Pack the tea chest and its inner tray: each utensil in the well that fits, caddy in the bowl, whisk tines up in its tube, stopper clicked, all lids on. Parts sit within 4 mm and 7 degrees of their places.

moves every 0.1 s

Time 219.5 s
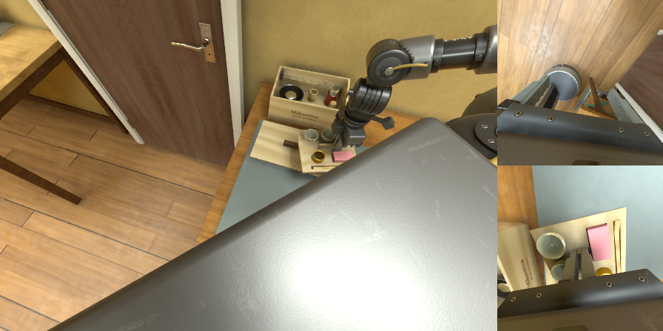C562 R572656351500600500499500400007e625559339 L378610267500600500504500600110e355520215 E470562

R497494515500519500500e494497506
R496493520500519500500e492496508
R494491530500515500500
R492488541501508500500
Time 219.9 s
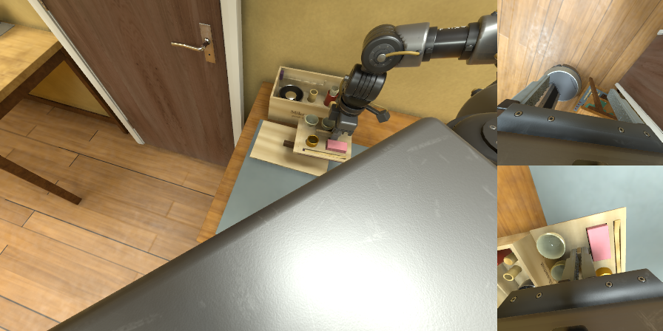C562 R570653362500600499476500403007e622558342 L378611267500600500504500600110e355520215 E470562

R489488551501503500500
R488490555
R488493557
R489496557e467498524
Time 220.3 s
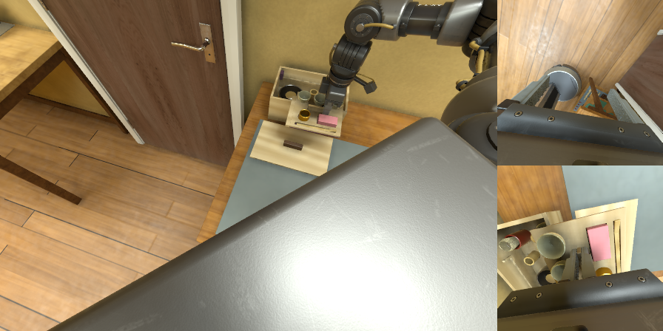C562 R566650385500600499474499403007e612559350 L378611267500600500504500600110e355520215 E470562

R489497557
R489497556
R489497551
R490498546e457497519
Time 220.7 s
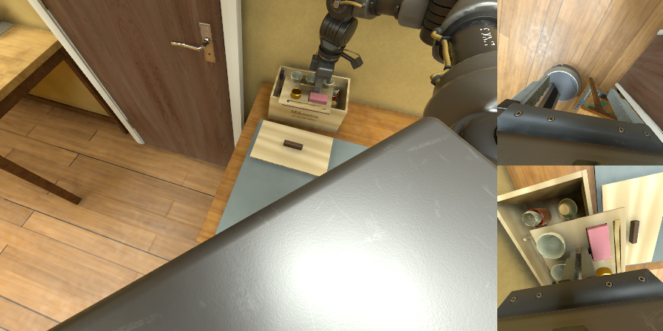C562 R561649407500600499474499403007e595558359 L378610267500600500504500600110e355520215 E470562

R493498538e460495516
R495498531
R496500522
R498504513
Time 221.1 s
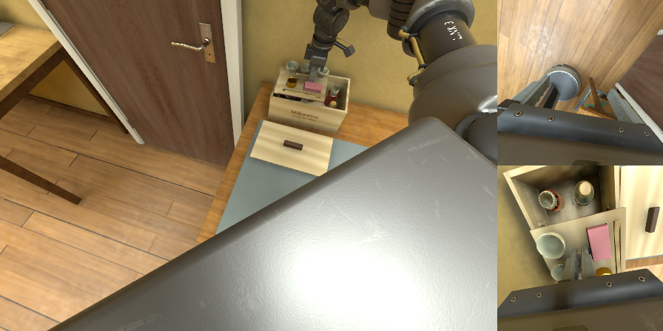C562 R559649418500600500474500403007e580558365 L378611267500600500504500600110e355520215 E470562

R500506506
R500506502
R500504500
R500503500
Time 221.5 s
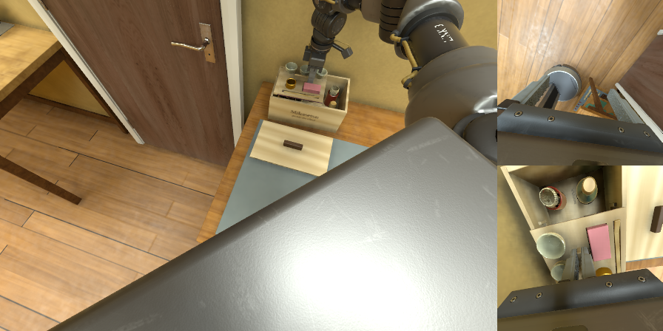C562 R558652419500600500474500403007e576560365 L378610267500600500504500600110e355520215 E470562

hold
hold
hold
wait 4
R500499499
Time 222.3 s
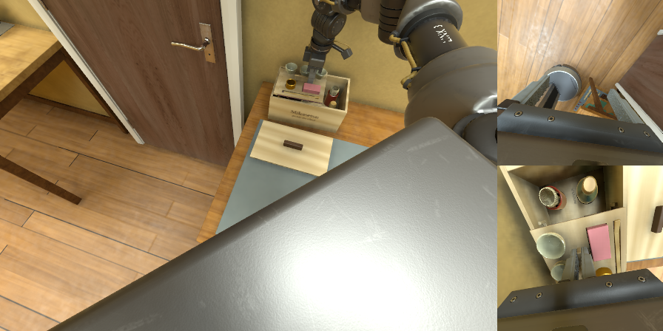C562 R558652420500600500474500403007e576560365 L378611267500600500504500600110e355520215 E470562

R500501499
R500502499
R500504499
R500505499
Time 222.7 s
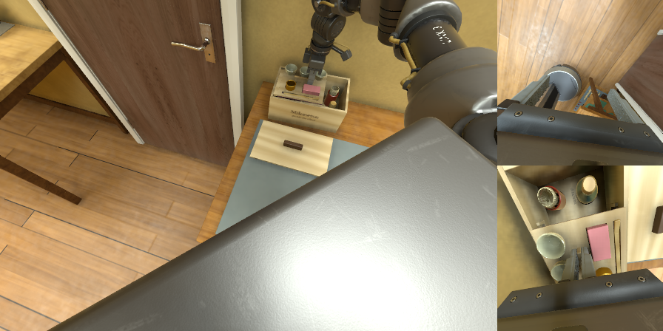C562 R558653419500600500474500403007e576561365 L378610267500600500504500600110e355520215 E470562

R500505499
R499504500
R500504500
R500505500
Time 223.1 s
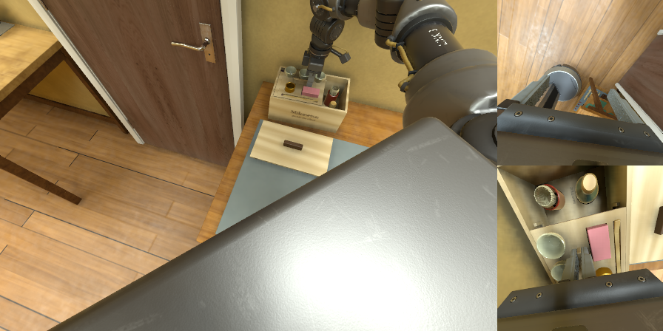C562 R558656419500600500474500403007e575562365 L378611267500600500504500600110e355520215 E470562

R500505500
R500505500
R500505500
R500505499
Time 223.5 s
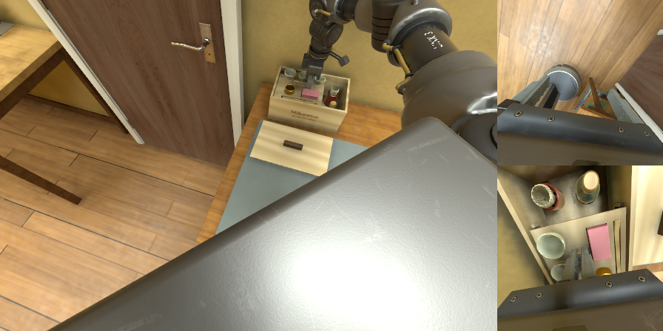C562 R558658419500600500474500403007e574564365 L378610267500600500504500600110e355520215 E470562

R500505499
R500505500
R499505500
R499505500
